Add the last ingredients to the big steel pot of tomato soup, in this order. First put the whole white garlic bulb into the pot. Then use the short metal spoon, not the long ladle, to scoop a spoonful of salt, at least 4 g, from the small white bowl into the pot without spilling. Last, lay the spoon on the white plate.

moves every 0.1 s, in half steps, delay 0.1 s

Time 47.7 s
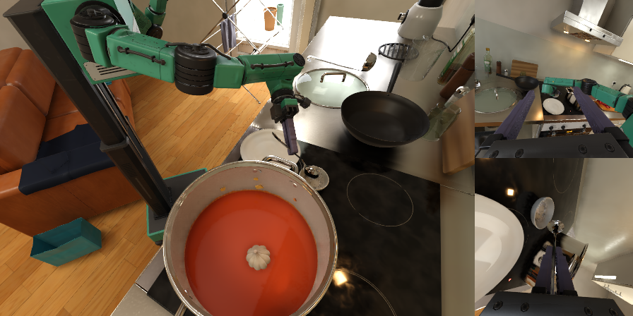C550 R528618349509544411532414461007e469560365 L457537466570513430437464431080e388593525

hold
hold
hold
hold
hold
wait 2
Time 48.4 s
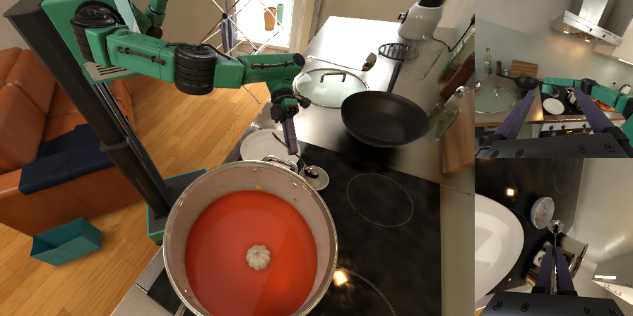C550 R528618349509544411532414461007e469560365 L457537466570513430437464431080e388593525

hold
hold
hold
hold
hold
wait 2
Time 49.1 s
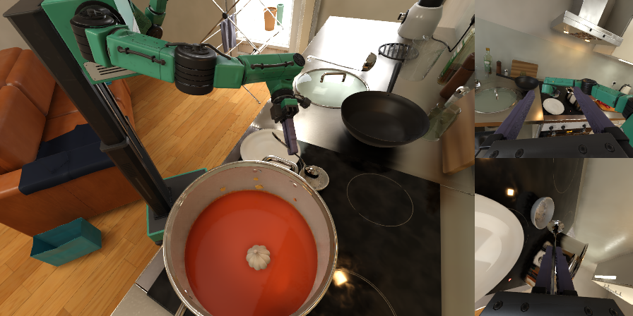C550 R528618349509544411532414461007e469560365 L457537466570513430437464431080e388593525

hold
hold
hold
hold
hold
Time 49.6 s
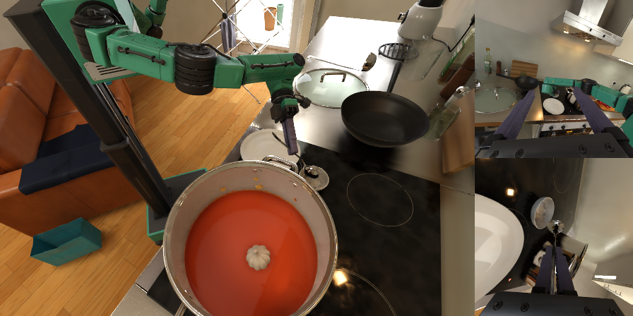C550 R528618349509544411532414461007e469560365 L457537466570513430437464431080e388593525

hold
hold
hold
hold
hold
hold
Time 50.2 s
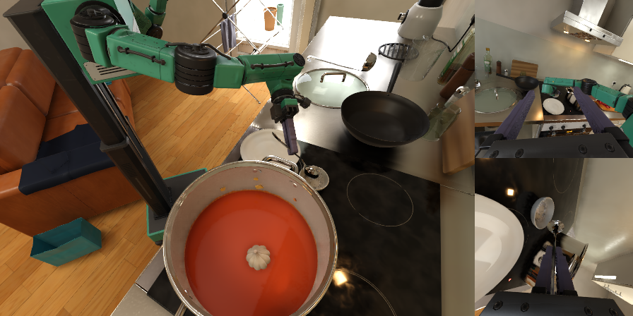C550 R528618349509544411532414461007e469560365 L457537466570513430437464431080e388593525

hold
hold
hold
hold
hold
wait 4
